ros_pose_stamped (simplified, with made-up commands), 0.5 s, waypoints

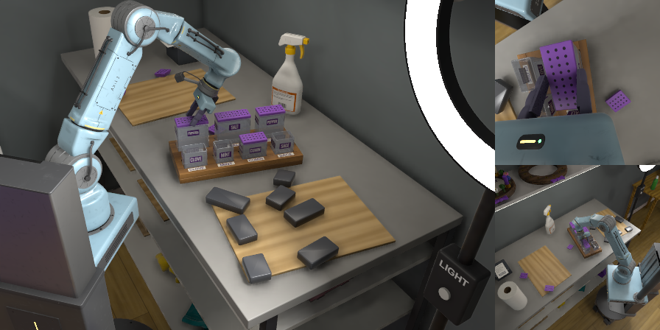R 414 -203 138, -29 49 -82, 86 51 0, 45. Base. Camera -869 -665 936, 79 17 -59, 23 -97 3
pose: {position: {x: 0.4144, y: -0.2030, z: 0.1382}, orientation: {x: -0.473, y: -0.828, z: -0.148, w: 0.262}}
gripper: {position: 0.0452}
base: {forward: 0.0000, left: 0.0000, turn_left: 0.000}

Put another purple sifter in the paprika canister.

pose: {position: {x: 0.4179, y: -0.2007, z: 0.1407}, orientation: {x: -0.471, y: -0.829, z: -0.150, w: 0.262}}
gripper: {position: 0.0584}
